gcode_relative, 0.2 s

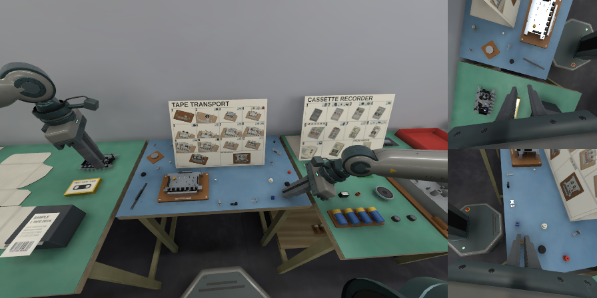R 416 -273 22, 13 48 -87, 96 -27 -1, 9. L 496 391 177, 0 0 -100, -92 -39 0, 29. Base. Camera 135 -6 559, 71 -5 -70, -7 -100 0

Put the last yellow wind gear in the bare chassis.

T1 G91 G1 X0.0 Y0.0 Z0.0 A0.0 B0.0 C0.0 S0.2
T2 G91 G1 X-0.6 Y0.0 Z-1.6
